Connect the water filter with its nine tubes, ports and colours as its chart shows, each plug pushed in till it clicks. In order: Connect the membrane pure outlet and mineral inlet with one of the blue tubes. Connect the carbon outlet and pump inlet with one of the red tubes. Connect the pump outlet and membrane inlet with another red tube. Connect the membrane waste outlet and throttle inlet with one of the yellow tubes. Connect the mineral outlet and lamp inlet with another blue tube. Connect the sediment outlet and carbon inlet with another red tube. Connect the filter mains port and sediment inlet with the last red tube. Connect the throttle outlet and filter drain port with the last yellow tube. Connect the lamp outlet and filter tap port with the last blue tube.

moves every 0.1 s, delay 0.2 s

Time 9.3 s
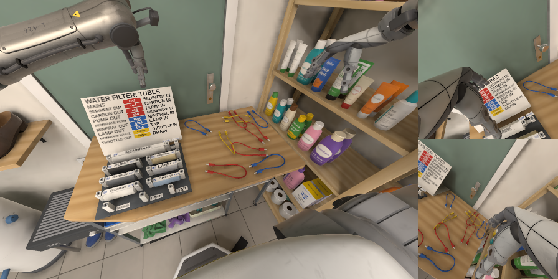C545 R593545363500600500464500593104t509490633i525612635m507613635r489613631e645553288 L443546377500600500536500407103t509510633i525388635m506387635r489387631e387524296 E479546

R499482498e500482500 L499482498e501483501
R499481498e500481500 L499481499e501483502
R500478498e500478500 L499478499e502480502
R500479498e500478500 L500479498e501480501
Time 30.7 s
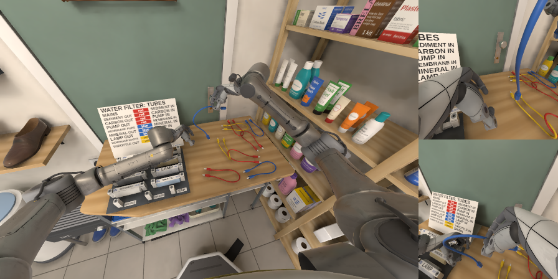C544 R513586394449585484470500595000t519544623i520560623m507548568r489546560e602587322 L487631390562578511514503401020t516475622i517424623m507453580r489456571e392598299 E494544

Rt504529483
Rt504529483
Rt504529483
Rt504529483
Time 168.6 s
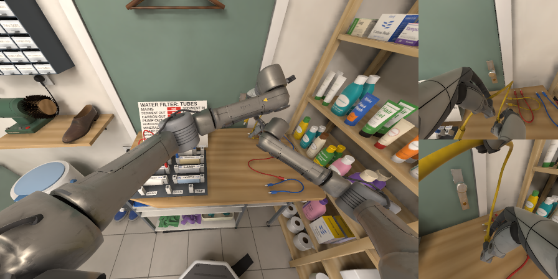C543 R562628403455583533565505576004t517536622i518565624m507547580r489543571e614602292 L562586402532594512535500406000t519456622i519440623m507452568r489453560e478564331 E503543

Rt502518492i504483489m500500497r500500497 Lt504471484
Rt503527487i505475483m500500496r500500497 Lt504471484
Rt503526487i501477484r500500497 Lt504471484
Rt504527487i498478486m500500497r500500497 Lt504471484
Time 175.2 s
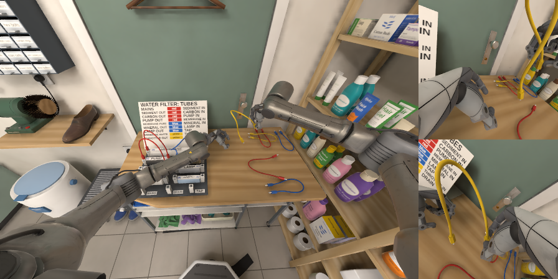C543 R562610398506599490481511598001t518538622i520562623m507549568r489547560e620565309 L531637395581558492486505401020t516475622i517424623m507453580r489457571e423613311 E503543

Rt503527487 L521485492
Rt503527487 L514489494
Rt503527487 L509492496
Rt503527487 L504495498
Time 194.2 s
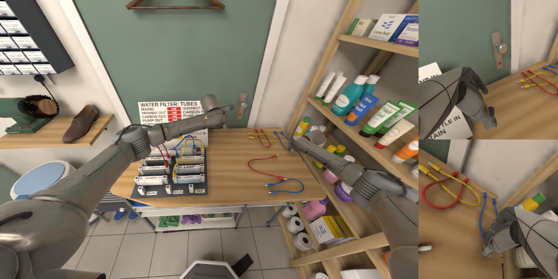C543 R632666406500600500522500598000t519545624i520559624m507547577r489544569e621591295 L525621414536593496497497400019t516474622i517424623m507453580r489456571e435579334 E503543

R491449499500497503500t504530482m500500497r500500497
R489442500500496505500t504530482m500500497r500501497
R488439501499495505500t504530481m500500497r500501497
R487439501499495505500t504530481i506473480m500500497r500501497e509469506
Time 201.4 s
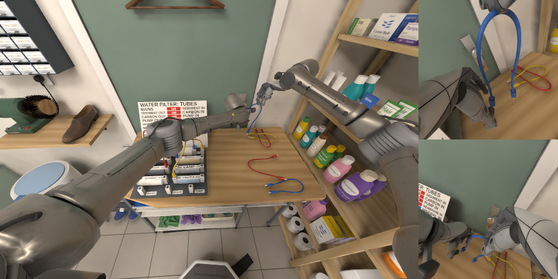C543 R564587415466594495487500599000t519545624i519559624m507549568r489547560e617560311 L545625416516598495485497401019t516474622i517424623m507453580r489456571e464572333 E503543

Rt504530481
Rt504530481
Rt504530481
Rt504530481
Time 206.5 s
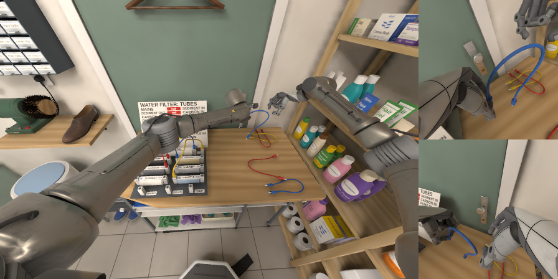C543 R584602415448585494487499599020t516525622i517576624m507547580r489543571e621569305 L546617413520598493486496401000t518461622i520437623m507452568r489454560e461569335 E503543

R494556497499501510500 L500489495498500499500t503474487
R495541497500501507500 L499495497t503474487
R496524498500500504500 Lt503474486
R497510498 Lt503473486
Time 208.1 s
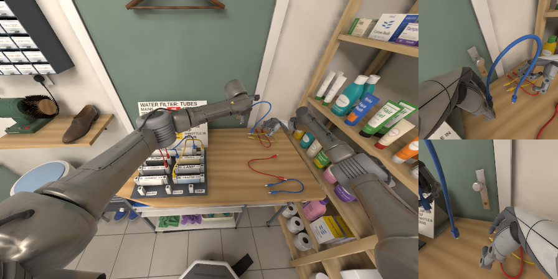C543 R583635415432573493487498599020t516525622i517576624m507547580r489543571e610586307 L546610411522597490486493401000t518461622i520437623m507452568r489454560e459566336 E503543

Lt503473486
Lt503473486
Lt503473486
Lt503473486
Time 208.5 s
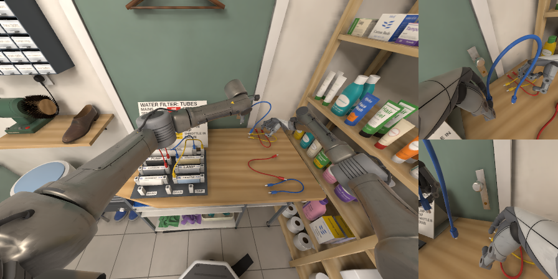C543 R583635415431572493487498599020t516525622i517576624m507547580r489543571e610586307 L546610411522597490486493401000t518461622i520437623m507452568r489454560e459566336 E503543

Lt503473486
Lt503473486
R496497497500501500500 Lt503473486
R488494493500504501500e510505489 Lt503473486
R478490488501507503500e520510479 Lt503473486
R468487485501507504500 Lt503473486
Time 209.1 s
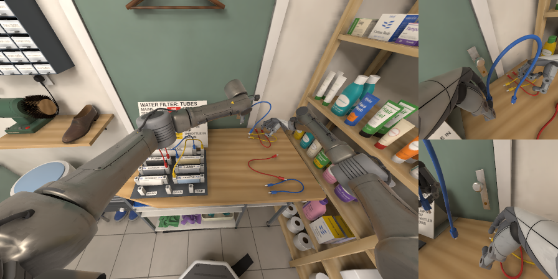C543 R583634415431572493488498599020t516525622i517576624m507547580r489543571e611586306 L546610411522597490486493401000t518461622i520437623m507452568r489454560e459566336 E503543

R463487487501506504500 Lt503473486
R465489492 Lt503473486
R472492496500501501500 Lt503473486
R482495498 Lt503473486
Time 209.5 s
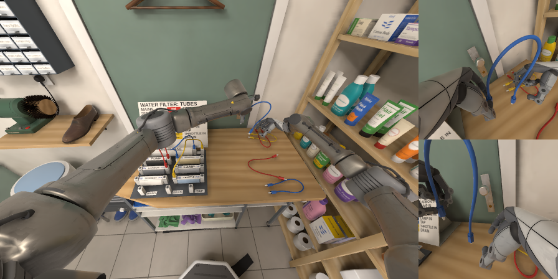C543 R571630411428570500497497600020t516525622i517576624m507547580r489543571e619590297 L546610411522597490486493401000t518461622i520437623m507452568r489454560e459566336 E503543

R489497498 Lt503473486
R494497498 Lt503473486
Lt503473486
Lt503473486
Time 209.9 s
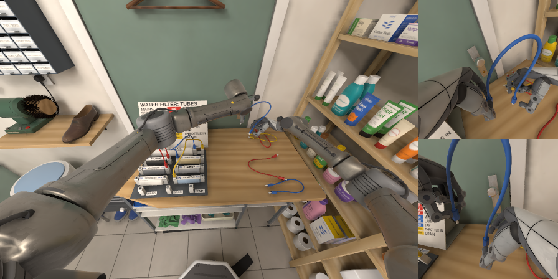C543 R563628410428569501498497600020t516525622i517576624m507547580r489543571e619591297 L546610411522597490486493401000t518461622i520437623m507452568r489454560e459566336 E503543

Lt503473486
Lt503473486
Lt503473486
R499499499 Lt503473486
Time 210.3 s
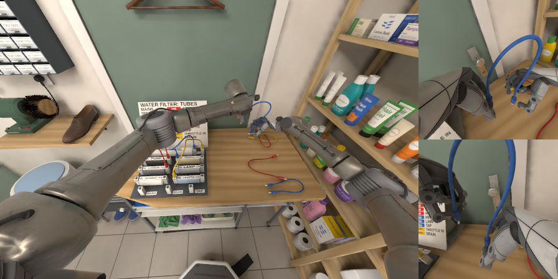C543 R562628410428569501498497600020t516525622i517576624m507547580r489543571e619591297 L546610411522597490486493401000t518461622i520437623m507452568r489454560e459566336 E503543

Lt503473486
Lt503473486
Lt503473486
Lt504473486
Ri500499500 Lt504473486
Rt501504500i501495500 Lt504473486
Rt501505500i501494500 Lt504473486i504524485
Rt501505500i501494500 Lt504473486
Rt501505500i501494500 Lt504473486
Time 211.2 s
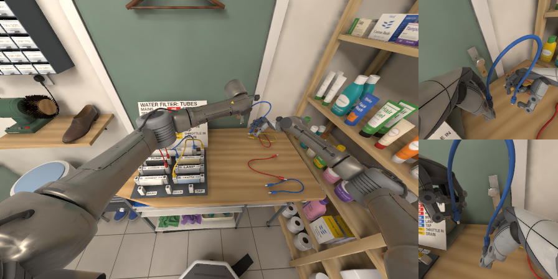C543 R562628410428569501498497600017t516527622i518573624m507547580r489543571e619591297 L546610411522597490486493401000t518461622i520437623m507452568r489454560e459566336 E503543

Rt501505500i501494500 Lt504473486
Rt501505500i500494500 Lt504473486
Rt501505500i500494499 Lt504473486
Rt501504500i500494499 Lt504473486
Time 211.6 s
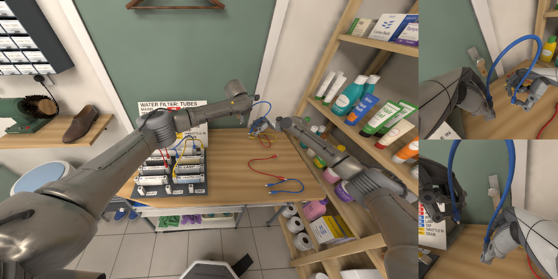C543 R562628410428569501498497600007t517534622i519566624m507547580r489543571e619591297 L546610411522597490486493401000t518461622i519437623m507452568r489454560e459566336 E503543

Rt500501500i500498499 Lt504473486
Rt501511496i502488494m500500498r500501498 Lt504473486
Rt502521490i504479487m500500496r500500497 Lt504473486
Rt503526488i506475484r500500497 Lt504473486
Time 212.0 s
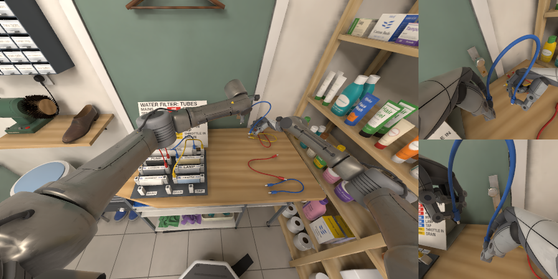C543 R563628410428569501498497600003t517536622i519563624m507547580r489543571e619591297 L546610411522597490486493401000t518461622i519437623m507452568r489454560e459566336 E503543

Rt503526488m500500497r500500497 Lt504473486
Rt503526488m500500497r500500497 Lt504473486
Rt503527488m500500497r500500497 Lt504473486
Rt503527488m500500497r500501497 Lt504473486
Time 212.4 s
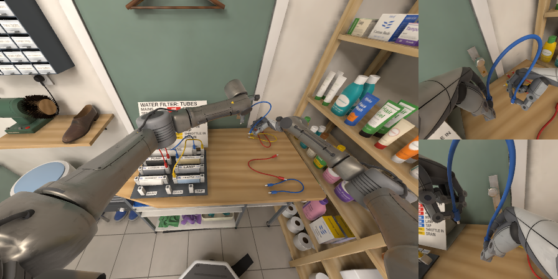C543 R563628410428569501498497600001t518537622i519561623m507547575r489544567e619591297 L546610411522597490486493401000t518461622i519437623m507452568r489454560e459566336 E503543

Rt503527488m500500497r500501497 Lt504473486
Rt503526487m500500497r500501497 Lt504473486
R493495496t503526487m500500497r500501497 L490492494500501499500t504473486
R485489493500499498500t503526487m500501497 L478482488500503498500t504473486
R474481489500496497500t503526488r500501499 L462472481499504496500t504473486
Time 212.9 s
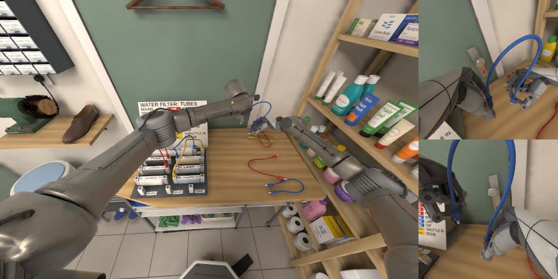C543 R563628410428569501498497600001t518537622i519562623m507547571r489545563e619591297 L546610411522597490486493401000t518461622i519437623m507452568r489454560e459566336 E503543

R463474485501494495500t503526488m500501499r500501499 L450465475499505495500t504473486e437495503
R456473482501493495500t503526488 L442466470498507495500t504473486
R453474481500493495500t503526487 L438472468498508495500t504473486
R451479481500493495500t503526487 L437482467498507494500t504473486
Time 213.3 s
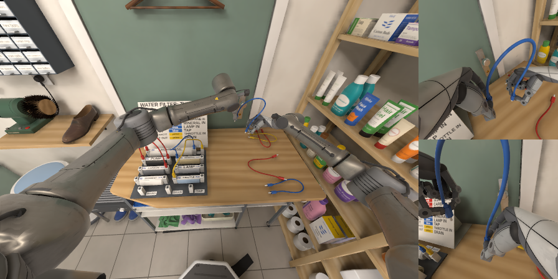C543 R553622406431572498493497600001t518537622i519562623m507548568r489546561e619589297 L533600404526596489481494402000t518461622i519437623m507452568r489454560e438565337 E503543

R450483481500493495500t503526487e486493516 L436490467497507495500t504473486
R449488480500492495500t503526488 L435496466497507495500t504473486
R448492479500492495500t503526488 L434498465498507495500t504473486
R448496479500492496500t503526488i505476485 L433499465498507495500t504473486
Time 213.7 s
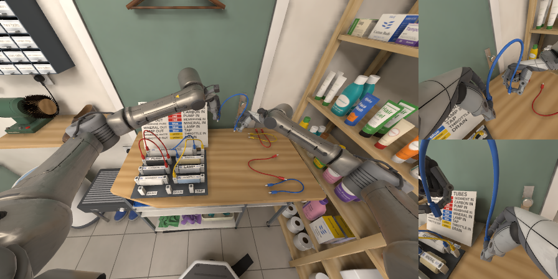C543 R534613399437577492483497599001t518537622i519562623m507548568r489546560e617587302 L508592391532594485471495404000t518461622i519437623m507452568r489454560e408567331 E503543

R448498479500492496500t503527487 L434499465498507494500t504473486
R449501479499493496500t503527487 L436504466498507494500t504473486e441492450
R450504480499493496500t503526487 L438511467499507495500t504473486e447490447
R455514481499493497500t503526487 L447526472499506496500t504473486
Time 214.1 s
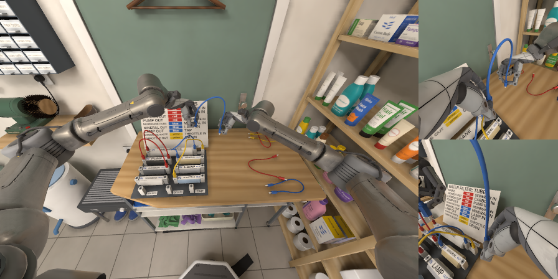C543 R512612390444581485472499596001t518538622i519562623m507548568r489546560e608587308 L481591377538591481462496408000t518460622i519437623m507452568r489454560e381569314 E503543

R463525484500494498500t503526487 L460543478499504497500t504473486
R476537489500497499500t503526487 L476557486498502498500t504473486
R490543495t503526487 L490563493499501499500t504473486
R498542498500500500500t503526487 L498564497t504473486
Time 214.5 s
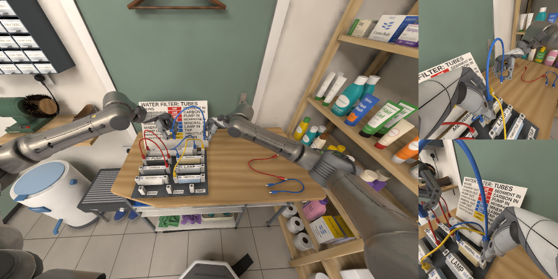C543 R494618383450584479463501593001t518538622i519562623m507548568r489546560e597590314 L460602366542588478455499411000t518460622i519437623m507452568r489454560e363568293 E503543

R501537498t503526487e493514494 L500561498t504473486
R501528498t503526487 L499551498t504473486
R501521498t503526487 L500540497t504473486
R501514499t503526487 L500528497t503473487i505526484
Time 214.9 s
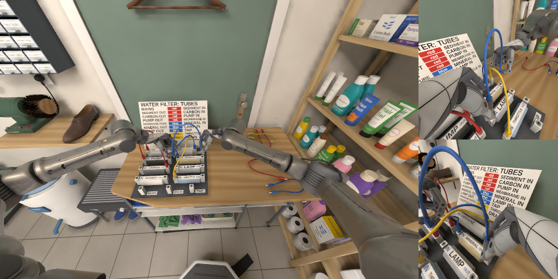C543 R490635381451584478462502592001t518538622i519562623m507548568r489546560e593598310 L456629364543587476454498411000t518460622i519437623m507452568r489454560e363581287 E503543

R501509499t503526487 L501518499t503473487
R501504499t503526487 L501510499t503473487
R501501499t503526487 Lt503473486
Rt503526487 Lt503472486
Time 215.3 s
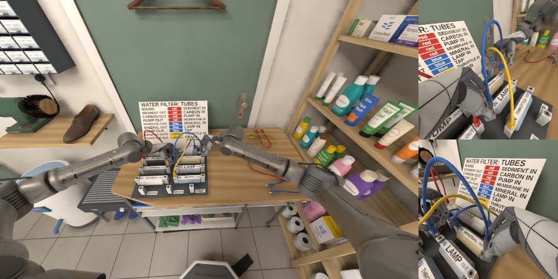C543 R490642382450584478462502592001t518538622i519562623m507548568r489546560e592602309 L456642364542588476454498411000t518461622i519437623m507452568r489454560e366588286 E503543

Rt503526487 Lt503472486
Rt503526487 Lt503472486
Rt503526487 L501499500t503472486
R501499499t503526487 Lt503472486
R502499499t503526487 Lt503472486
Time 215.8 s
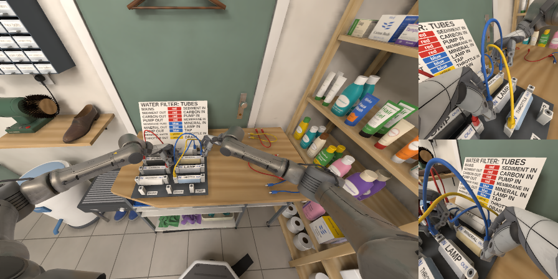C543 R490643381451584478462502593001t518538622i519562623m507548568r489546560e591602309 L456643364542588476454498411000t518461622i519437623m507452568r489454560e366588286 E503543

Rt503526487 Lt503472486
R502499499t503526487 Lt503472486
Rt503526487 Lt503472486
Rt503526487 Lt503472486
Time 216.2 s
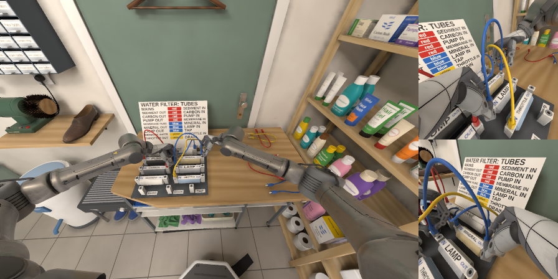C543 R491643381451584478462502592001t518538622i519562623m507548568r489546560e592602309 L456643364542588476454498411000t518461622i519437623m507452568r489454560e366588286 E503543

Rt503526487 L501500499t503472486
R502501499t503527487 L501502499t503472486
R503502499t503527487 L502504500t503472486
R503503499t503526487 L502505500t503472486
R502504499t503526487 L501505499t503472486
R501504499t504527487 L501504499t503472486
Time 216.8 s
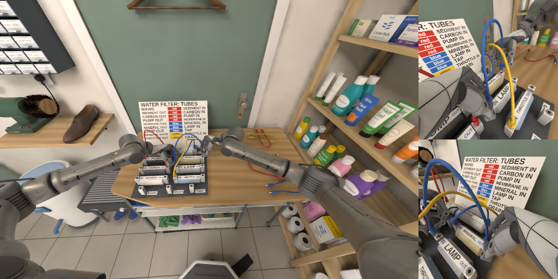C543 R491643382451584478462502592001t518538622i519562623m507548568r489546560e592602309 L456644364542588476454498411000t518461622i519437623m507452568r489454560e366589286 E503543

R500503498t504527487 L501504499t503472486
R501503499t504527487 L501504499t503472486
R501504499t504526487 L501504499t503472486
Rt504526487 Lt503472486
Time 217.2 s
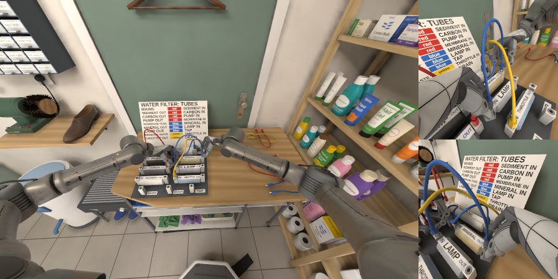C543 R491645382450584478462502592001t518538622i520562623m507548568r489546560e592603308 L456645365542588476454498411000t518461622i519437623m507452568r489454560e367590286 E503543

R501503499t504526487 L501503499t503472486
Rt503526487 Lt503472486
Rt503526487 Lt503472486
Rt503526487 Lt503472486
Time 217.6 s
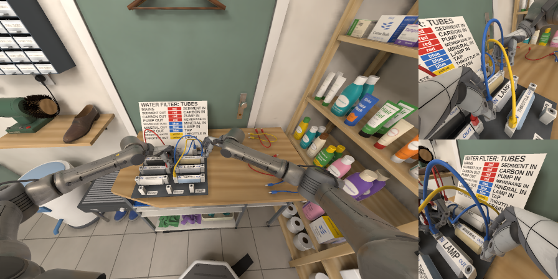C542 R491646382450584478462502593001t518538622i520562623m507548568r489546560e591603308 L456646365542588477454499411000t518461622i519437623m507452568r489454560e367590287 E503543

Rt504526487 Lt503472486
Rt504527487 Lt503472486
Rt504527487 Lt503472486
R501503499t504526487 L501503499t503472486
R501505499t504526487 L501505499t503472486
R501506499t504527487 L501506499t503472486
R501507499t504527487 L501507499t503472486
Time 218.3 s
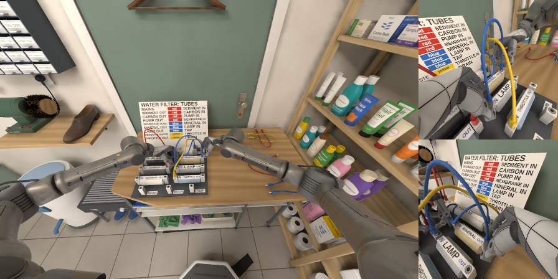C543 R491646382450584478462502593001t518538622i520562623m507548568r489546560e591603308 L456647365542588477454498411000t518461622i519437623m507452568r489454560e367590286 E503543

R501509499t504526487 L501509499t503472487
R501511499t504526487 L501511499t503472487
R501512499t504526488 L501512499t503472487
Rt503526488i504476486 L501511499t503472487
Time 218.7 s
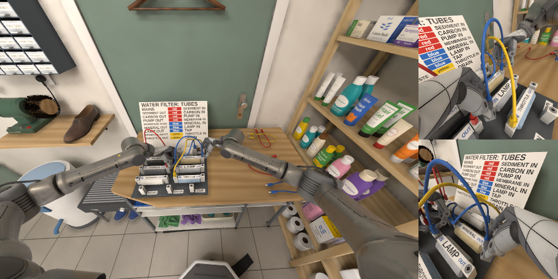C542 R491647383450584478462501592001t518538621i520562623m507548568r489546560e591604309 L456648366542588477454499411000t518461622i519437623m507452568r489454560e367591287 E503543

Rt504526488 Lt503472487
Rt504526488 Lt503472487
Rt504526488 Lt503472487
R501506500t502516494i502485492 L500506499t503474488i505524485r500500501
R501502500t500503499i500497499 L500503499t501486494i502513493m500501504r500501504
R502500499t500499500i501500500 L500500499t499504499i499496499m499501509r500503507
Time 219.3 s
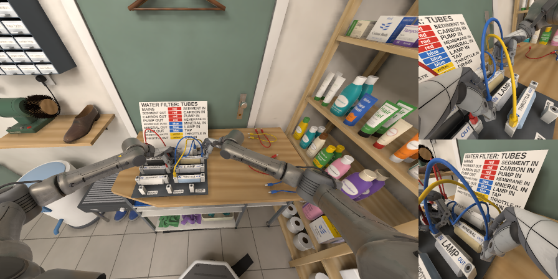C542 R491648383450584478462501592001t518538621i520562623m507548568r489546560e590604309 L456649366542588477454499411001t518461622i519437623m507452568r489454560e368592288 E503543

R502499499i501501500 Lt498513500i498487500m499499509r500501506
Rt500499500i500501500 Lt498514501i498485501m500500509r500501506
Ri500501500 Lt498511501i498487501m500501506r500501506
Rt499497500i499504500 Lt500503500i499492500m500500504r500501505
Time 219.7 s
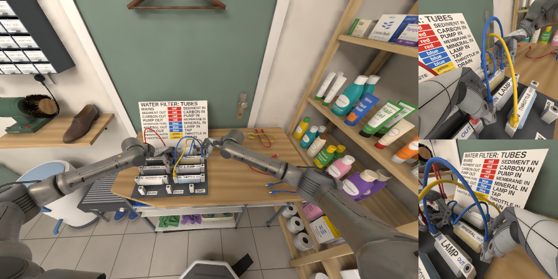C543 R491648382450584478462502593004t517536621i520563624m507548568r489546560e591604307 L456649365542588477454498411012t517469622i518430623m506452577r489456567e367591286 E503543

Rt499495500i499507499m500499505r500498504 Li499496500m500500501r500500503
R502498499t499496501i498506500m500498508r500499506 L500497499m500500499r500500502
R504493500t500499501i499503500m500498508r500499507 L498492501i500500501r500500501
R510485503m500500507r500499506 L493484504r500500499
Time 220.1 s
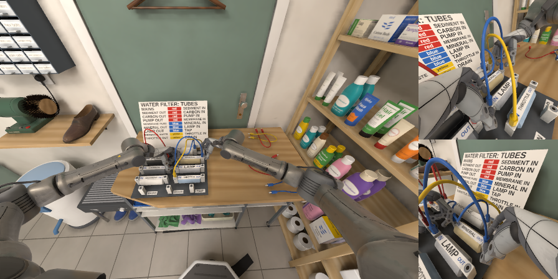C543 R491648382450584478462502593010t517532621i519569623m507547571r489545562e591604307 L456649364542588476454498411022t516475622i517420623m507453582r489457573e367591286 E503543

R519474506i500499500r500499505 L485472508i500501500
R533470507501500497500m500501503r500499503 L483458509i499501500r500500498
R550476505503499493500 L488443507i499501500
R563485502505499489500r500500501e540473494 L498432504i499501500
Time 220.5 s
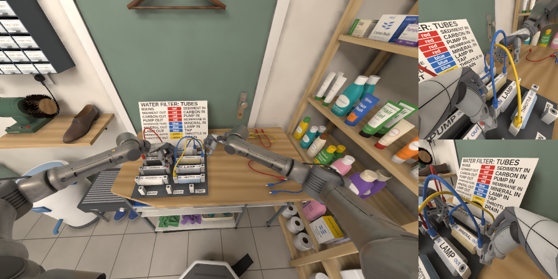C543 R497641383451584478462502593011t517532622i518570624m507547579r489544570e595601308 L452640367542588477454498411021t516475622i517422624m507453580r489457572e365587286 E503543

R570491500506499487500 L509428503i500501500
R572494499506499486500 L522434504499500499500i500501500
R571499499506498486500 L541449509499499498500i500501500
R569504499506498486500 L556468515499498497500
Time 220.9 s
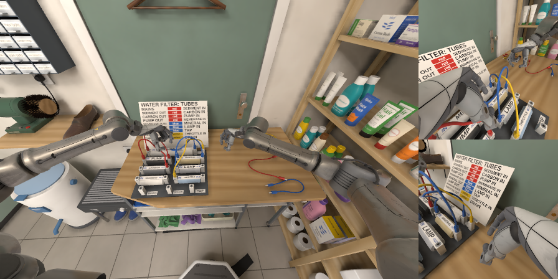C543 R524635385465593485462501592011t517532622i518570624m507547580r489544571e611590305 L452613369543588477454499411020t516475622i517423624m507453580r489457571e361573289 E503543

R566510500505499486500 L565486518500498497500
R561517500505499486500 L568499518500498497500
R551525499505499487500 L566510516500497496500
R537529498505499488500e507505490 L561518515500497496500e547526528
